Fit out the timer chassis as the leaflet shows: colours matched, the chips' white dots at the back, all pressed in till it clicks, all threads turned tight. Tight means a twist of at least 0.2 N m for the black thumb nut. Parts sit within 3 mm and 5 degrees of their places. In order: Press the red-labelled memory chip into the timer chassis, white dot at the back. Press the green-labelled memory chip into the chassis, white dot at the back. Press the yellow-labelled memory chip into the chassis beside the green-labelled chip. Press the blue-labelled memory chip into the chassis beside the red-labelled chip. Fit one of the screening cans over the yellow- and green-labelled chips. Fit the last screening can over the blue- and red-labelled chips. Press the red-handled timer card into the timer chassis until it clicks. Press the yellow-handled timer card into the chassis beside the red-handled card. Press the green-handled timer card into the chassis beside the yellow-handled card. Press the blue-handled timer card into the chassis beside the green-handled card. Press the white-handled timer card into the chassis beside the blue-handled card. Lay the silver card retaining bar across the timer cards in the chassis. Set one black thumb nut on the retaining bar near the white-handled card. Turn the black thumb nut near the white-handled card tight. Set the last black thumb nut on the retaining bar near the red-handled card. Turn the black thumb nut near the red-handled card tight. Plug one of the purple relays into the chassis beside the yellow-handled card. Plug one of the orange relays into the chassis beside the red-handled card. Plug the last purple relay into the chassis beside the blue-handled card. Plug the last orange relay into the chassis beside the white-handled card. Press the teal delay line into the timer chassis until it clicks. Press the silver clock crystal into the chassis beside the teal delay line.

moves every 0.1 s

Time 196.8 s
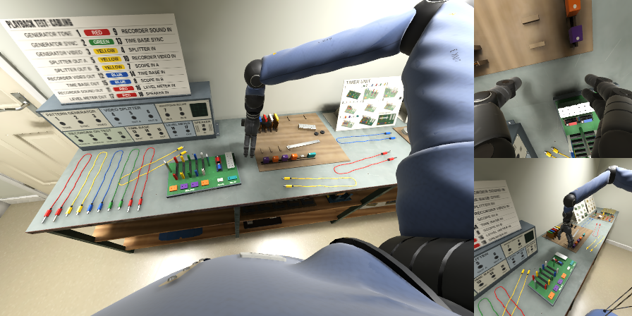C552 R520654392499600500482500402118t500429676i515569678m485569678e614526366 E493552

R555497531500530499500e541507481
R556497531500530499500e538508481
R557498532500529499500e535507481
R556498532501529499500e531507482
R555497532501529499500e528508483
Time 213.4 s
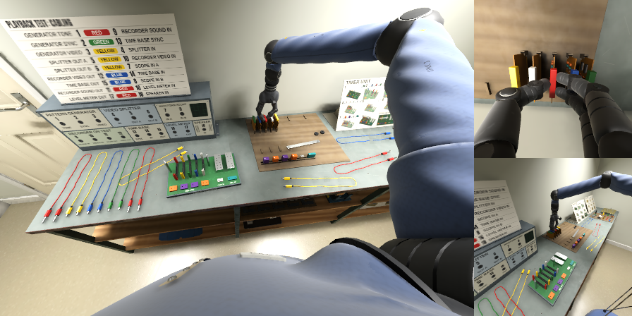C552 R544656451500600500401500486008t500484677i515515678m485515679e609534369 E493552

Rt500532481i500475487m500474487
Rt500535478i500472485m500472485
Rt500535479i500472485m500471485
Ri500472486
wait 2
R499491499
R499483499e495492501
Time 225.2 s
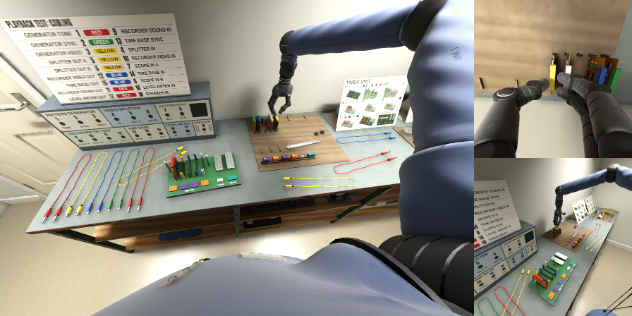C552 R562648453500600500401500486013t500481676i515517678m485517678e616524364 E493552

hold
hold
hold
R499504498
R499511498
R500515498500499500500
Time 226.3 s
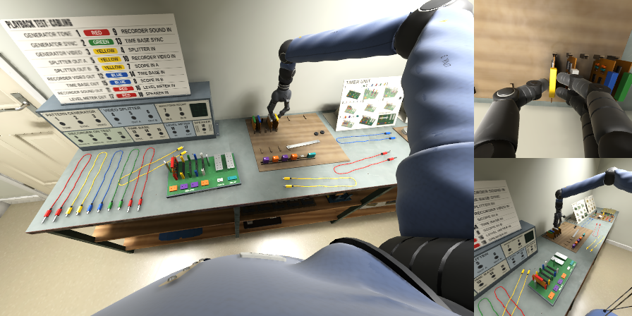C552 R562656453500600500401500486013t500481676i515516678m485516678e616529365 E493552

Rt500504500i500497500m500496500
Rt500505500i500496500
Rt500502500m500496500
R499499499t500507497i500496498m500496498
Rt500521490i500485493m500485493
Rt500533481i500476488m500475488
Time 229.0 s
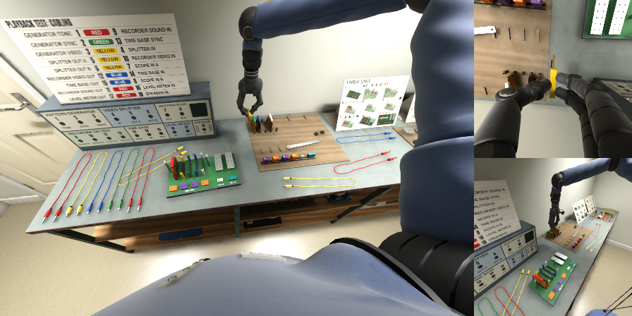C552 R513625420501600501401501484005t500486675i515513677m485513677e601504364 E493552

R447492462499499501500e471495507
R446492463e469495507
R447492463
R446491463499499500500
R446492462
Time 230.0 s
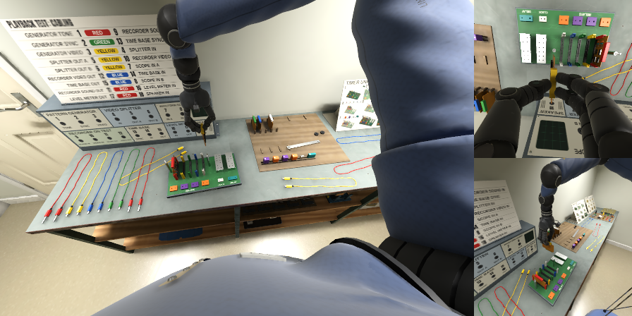C552 R458618382500600500402500481005t500486675i515513677m485513677e561498370 E493552

R448492465e450482491
R453493468e457491494
R459497471e465501497
R467503477e471507499
R474510482e475511501
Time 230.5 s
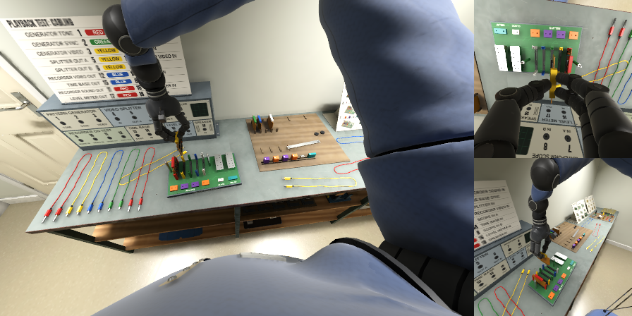C552 R436616366501600500402501480005t500486675i515513677m485513677e539493366 E493552

R483515488e483513503
R491517493e491514505
R497514496e496512505
R499509498e499509504
R500505499e500506502
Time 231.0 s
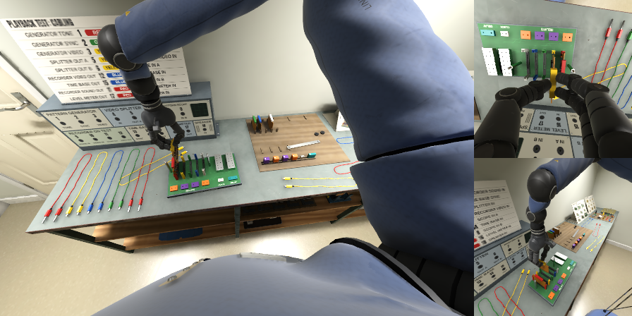C552 R431624363500600500402500481005t500486675i515513677m485513677e533498367 E493552

R500503499e501505502
Re500502501
R499500499500499500500
hold
hold
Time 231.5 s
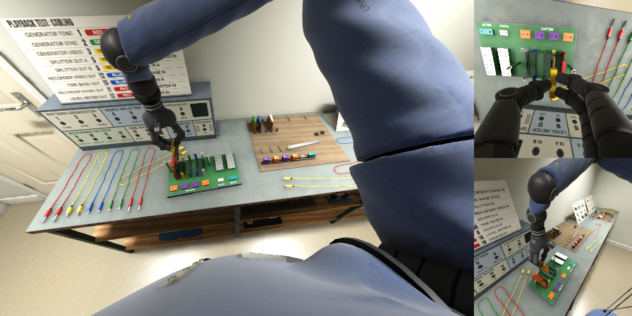C552 R431625363500600500402500480005t500486675i515513677m485513677e533499368 E493552

hold
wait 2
R500508498500500502500
R500518497500500503500
R501524497499500503500
R500523498
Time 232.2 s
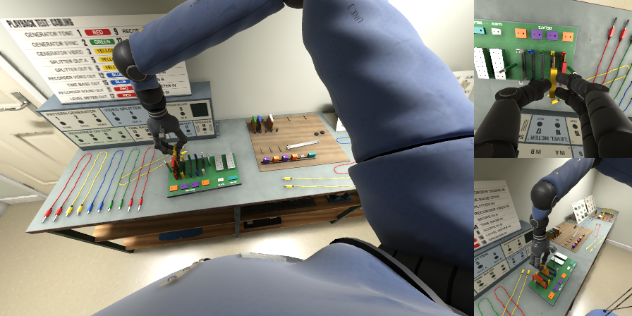C552 R431631363497600499402497480005t500486675i515513677m485513677e535504370 E493552

R500521498500500501500
R499518499e498512504
R500515498e498510503
R500513499e499510503
R499513499e498511503
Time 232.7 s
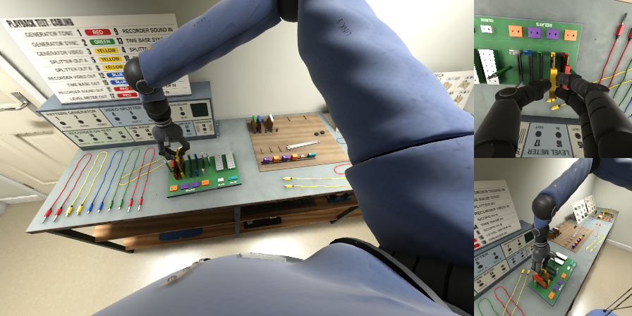C552 R432642363496600499402496480005t500486675i515513677m485513677e534511372 E493552

R499514499e497511503
R499515499e497512503
R499515499e498512503
R500513499
R500510499
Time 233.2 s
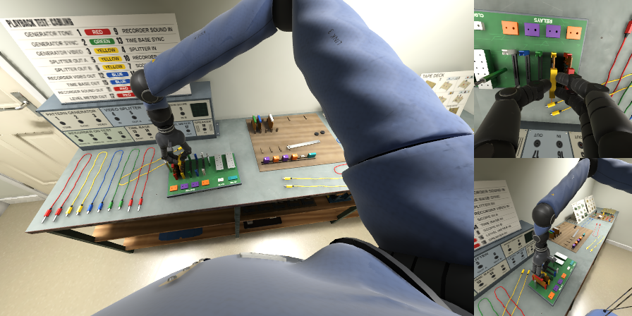C552 R432649363496600499402496480005t500486675i515513677m485513677e533515373 E493552

R500508498
R500508498t500533481i500471485
R500510498
R500511498
R500511498t500534479i500473486m500472486
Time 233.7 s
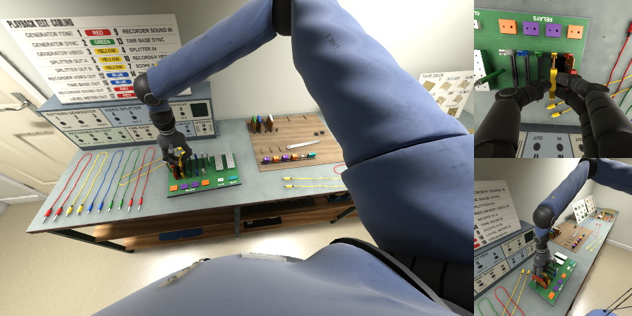C552 R432652363495600499402495480005t500486675i515513677m485513677e533518375 E493552

R500512498
hold
hold
R499507498t500518491i500486494m500486494
R499503498t500500501i500499500m500499500
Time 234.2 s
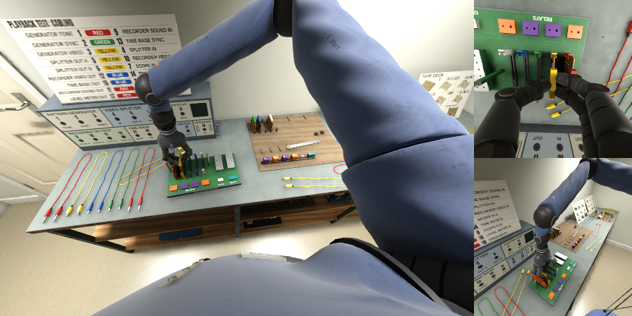C552 R431651363494600499402494480006t500485675i515513677m485513677e534518375 E493552

R499501498t500499500i500501500m500501500
R499500498t500499500i500502500m500502500
R500499498
R499497498
R499492498
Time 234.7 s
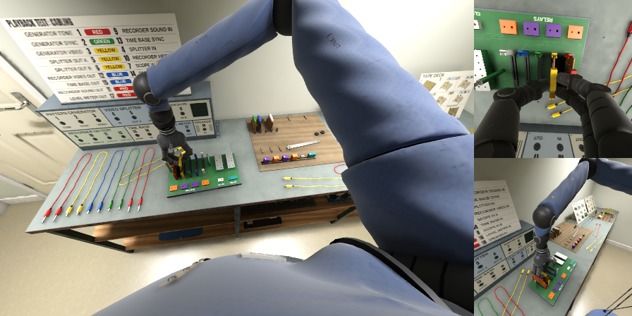C552 R432651363496600499402495480009t500483676i515515677m485515677e533518374 E493552

R499485498t500501499e499489497
R501473500t500502499i500499500m500499500e502481495
R503464502500500499500t500501500i500500501m500501500e506476494
R509459508t500498501i500501501m500501501
R515459514500500499500i500502501m500502501
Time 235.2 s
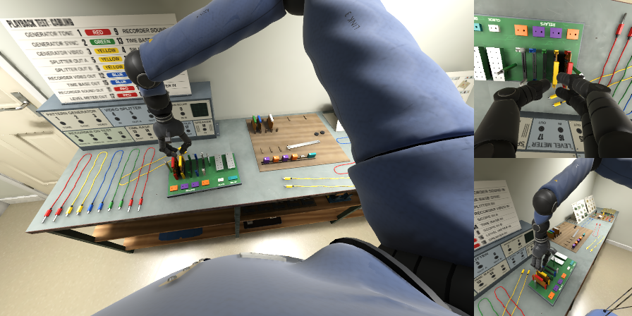C552 R435635365496600500402496480010t500483675i515516678m485516678e537507372 E493552

R523464521
R530470527500501498500t500498501e530480496
R538478533e535484497
R542484538e537488497
R546490541500501499500
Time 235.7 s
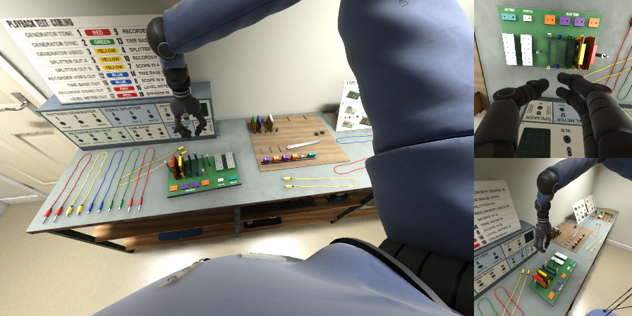C552 R451623380498600500402498481013t500481676i515517678m485517678e554498370 E493552

R547492542500501498500
R547493542500501498500
R545493541e531497497
R546493542501501499500e530497496
R546493541e529499496
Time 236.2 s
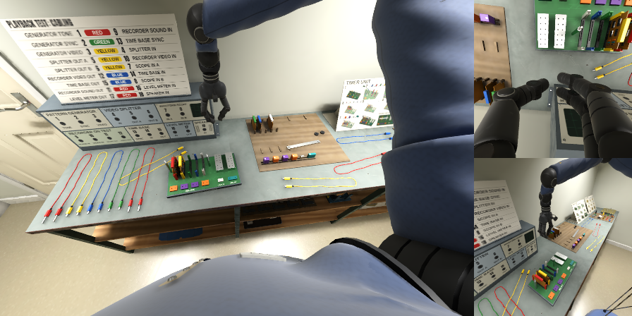C552 R478620404499600499402499482013t500481677i515517678m485517678e573496368 E493552

R547493541501501499500e527501496
R547493541e524500496
R547493542501501499500e522501496
R546494541e519502497
R544495540500501500500e515503498
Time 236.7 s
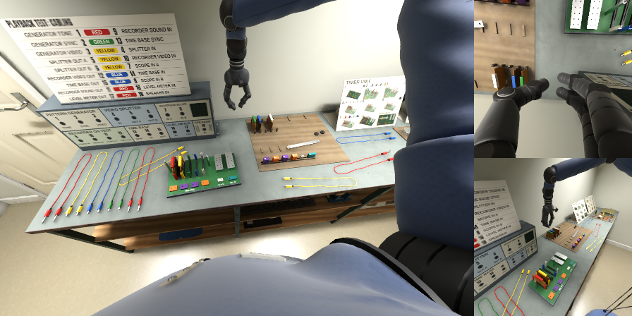C552 R502617427500600500401500483013t500481677i515517678m485517678e586495365 E493552

R542496539500501500500
R538502534501501499500
R534510529501501499500
R528519525
R523526521
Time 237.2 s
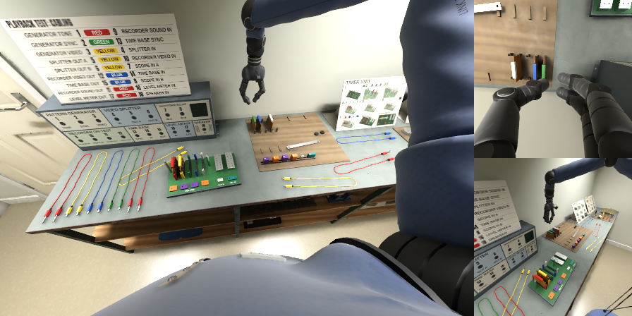C552 R521622443500600499401499485013t500481677i515517678m485517678e592500365 E493552

R518534516501501499500
R513539511e506538512
R508538507
R505535503
R501527500
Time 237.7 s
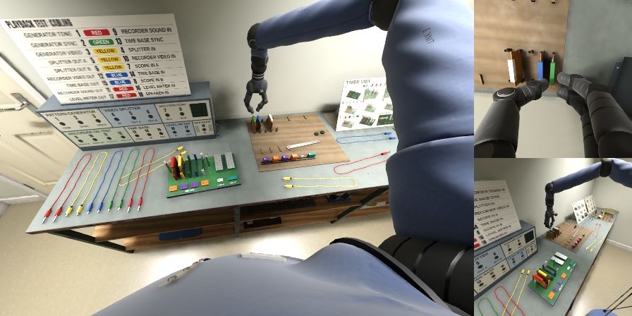C552 R526642448500600499401500486013t500481677i515517678m485517678e593514370 E493552

R500520499
R499513499
R500509499
R500505499
R499502499
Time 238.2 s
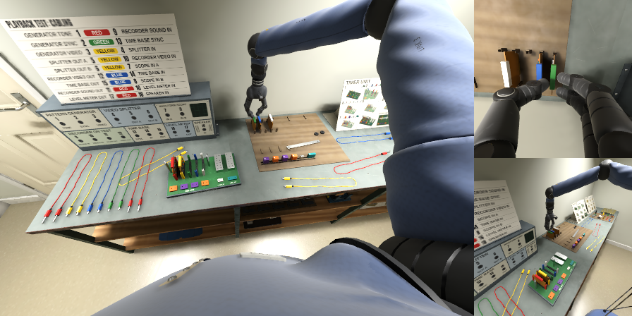C552 R527648448500600500401500486013t500481677i515517678m485517678e594519371 E493552

hold
hold
hold
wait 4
R500504498
R500511498
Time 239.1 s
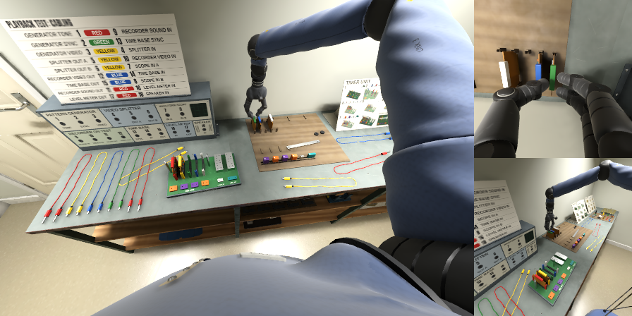C552 R527650448500600500401500486013t500481677i515517678m485517678e594520372 E493552

R500515498
R500514498
R500510498
R500506499
R499502499
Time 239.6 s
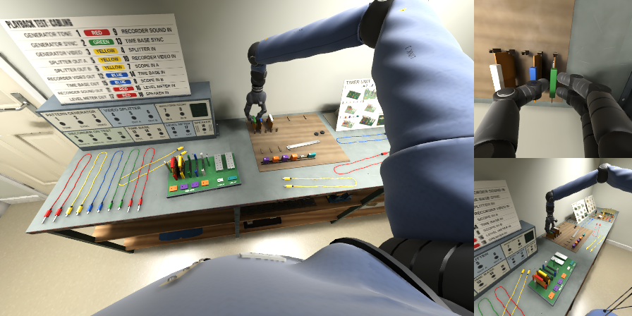C552 R527656448500600500401500486013t500481676i515517678m485517678e594524372 E493552

hold
Rt500504500i500496500m500496500
Rt500505500i500495500m500495500
Rt500505500i500495500m500495500
Rt500506497i500495498m500495498
Rt500520490i500484493m500484493
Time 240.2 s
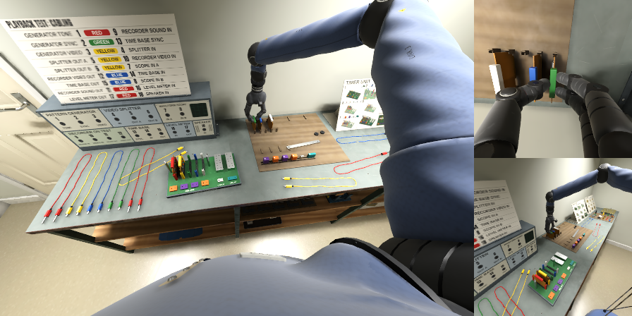C552 R527656448500600500401500486009t500484677i515515679m485515679e594525373 E493552

Rt500533481i500474487m500474487
Rt500535478i500472485m500472485
Rt500535479i500471485m500471485
hold
hold
R500492499
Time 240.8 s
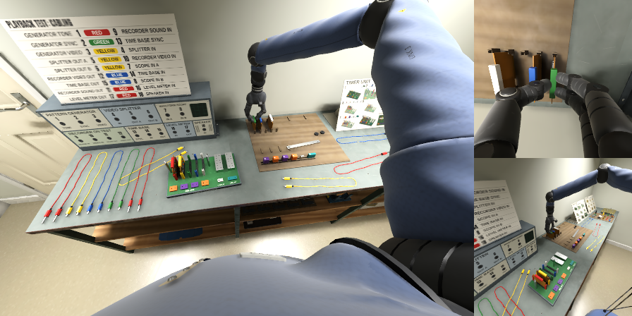C552 R527656448500600500401500486005t500486676i515514678m485514678e594525373 E493552

R500485499
R499475499
R498468498
R494466494
R488469488
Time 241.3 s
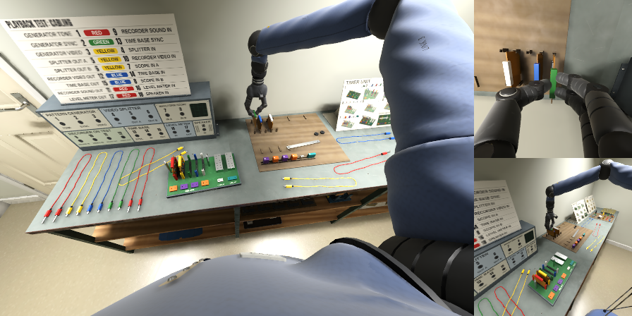C552 R527646448500600500401500486005t500486675i515514678m485514678e595518370 E493552

R478472479
R468475470
R461479462500499500500e491489499
R456482459e487489500
R454485457e484493502
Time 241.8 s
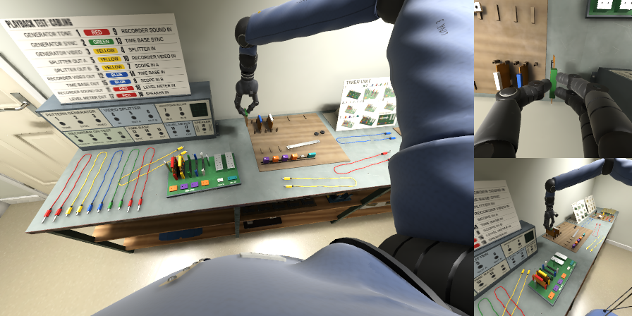C552 R510633432500600501401500485005t500486675i515514678m485514678e593510369 E493552

R454486456499499500500e482494503
R455487456e480494503
R453487456499499500500e477494503
R454488456499499500500e475495503
R453487456e474495503
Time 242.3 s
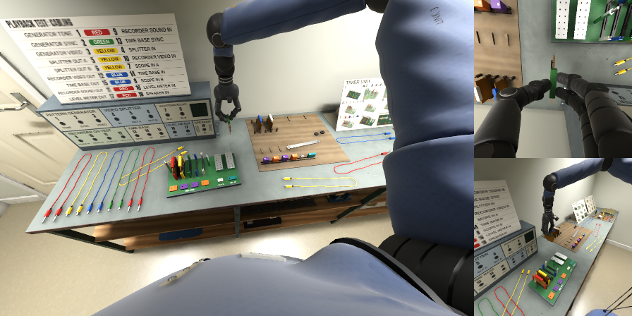C552 R487626410500600500401501484005t500486675i515514678m485514678e582506370 E493552

R455487457499498500500e473495503
R454487456e470494502
R454488457e466488499
R454488457500499500500e461478494
R455487457e462481494
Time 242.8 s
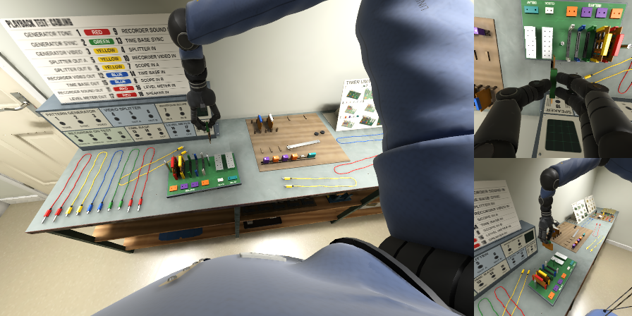C552 R463620388501600500402501481005t500486675i515514678m485514678e564498369 E493552

R457489458e465490497
R461493462499499501500e468498499
R465496467
R471502472
R475506476
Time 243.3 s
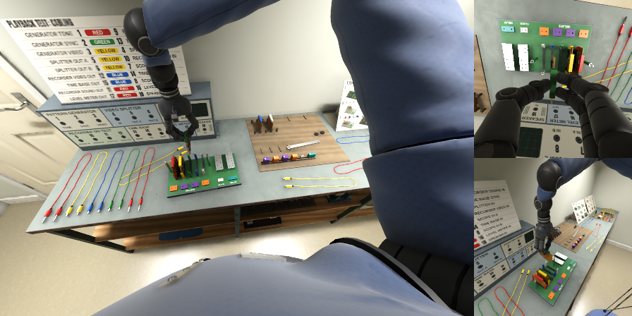C552 R444618369500600500402500480005t500486675i515514678m485514678e547495368 E493552

R483511483
R490512490
R495512496
R498509498
R499505498
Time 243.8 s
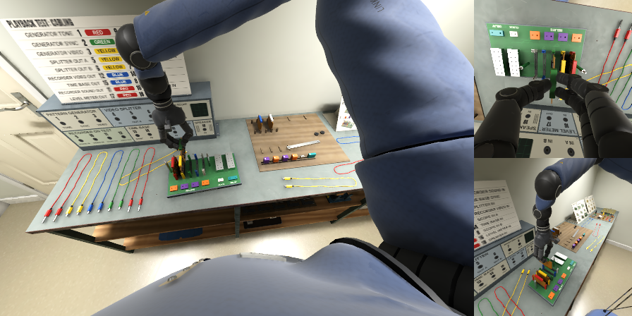C552 R439624365500600500402500480005t500486675i515514678m485514678e542500370 E493552

hold
R499500499
hold
hold
hold
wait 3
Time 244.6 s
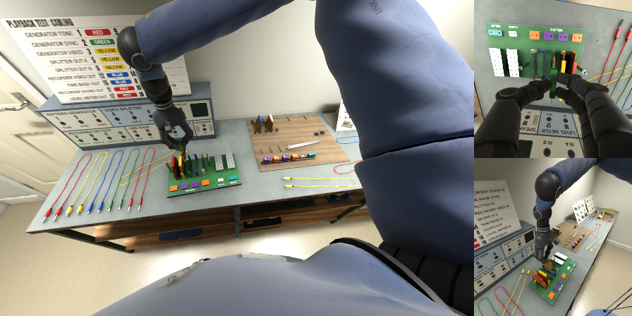C552 R439625365500600500402500480005t500486675i515514678m485514678e542501370 E493552

R500508498e500505502
R501518498500499501500e502510504
R502524498500499502500
R501523498
R500521498500500501500
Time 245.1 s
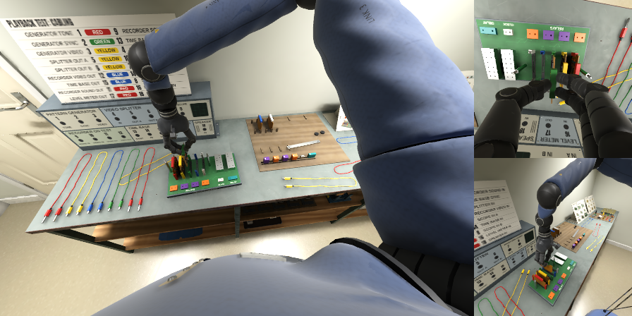C552 R440634365498600499402498479005t500486675i515514678m485514678e542506372 E493552

R499519498t500533480i500470484m500470484
R499515499
R499513499
R499512499
R499515498
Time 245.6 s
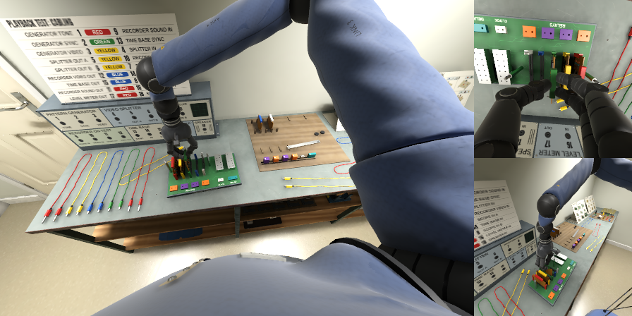C552 R440642364497600499402497479005t500486675i515513678m485513678e541512374 E493552

R499515499e498510503
R500515499e497509502
R501512499
R500510499
R500508499
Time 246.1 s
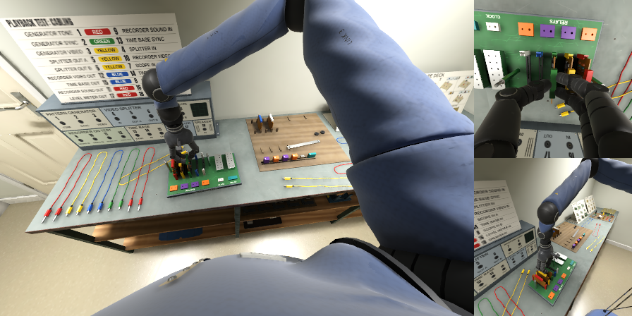C552 R440650364497600499402497479005t500486675i515513678m485513678e540516375 E493552

R500509499
R500510499
R500512498
R500513498t500534480i500472486m500472486
R500513498
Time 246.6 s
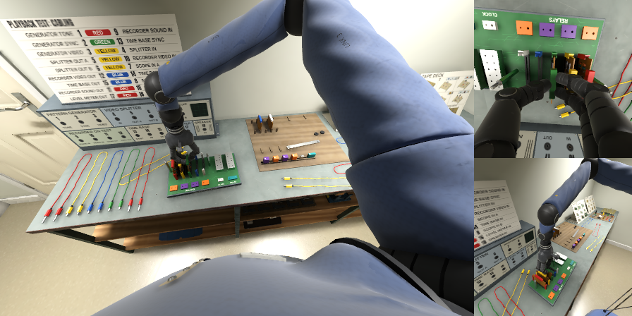C552 R440651365496600499402496479005t500486675i515513677m485513677e540518376 E493552

R500513498
hold
hold
R500514498
R500515498
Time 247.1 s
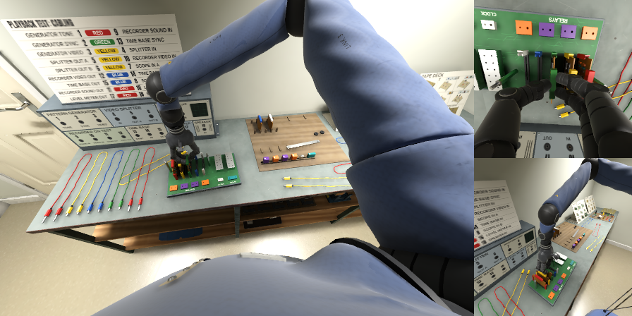C552 R440651365495600499402495479005t500486675i515513677m485513677e541519376 E493552

R500516498
R500517498
hold
hold
R500518498
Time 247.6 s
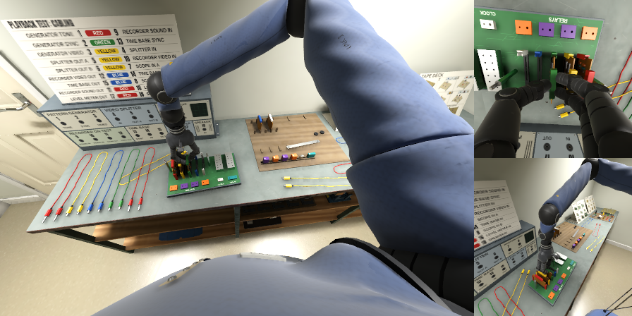C552 R439652366494600499402494479005t500486675i515513677m485513677e541519377 E493552

R500520498
hold
R500521498
hold
hold
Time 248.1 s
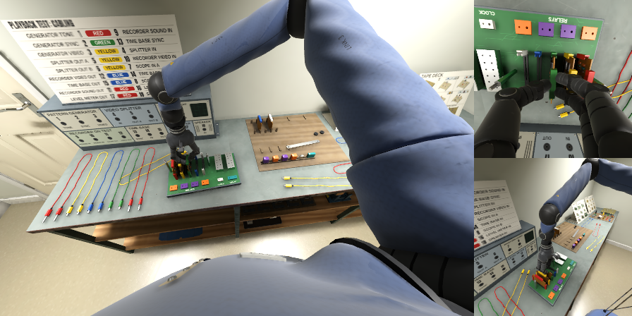C552 R439652366494600499402494479005t500486675i515513677m485513677e542520377 E493552

R500512498t500519491i500485494m500485494
R500504498t500499500i500499500m500499500
R500501498t500498500i500501500m500501500e490495498
R500500498t500498500i500502500m500502500
R500499498
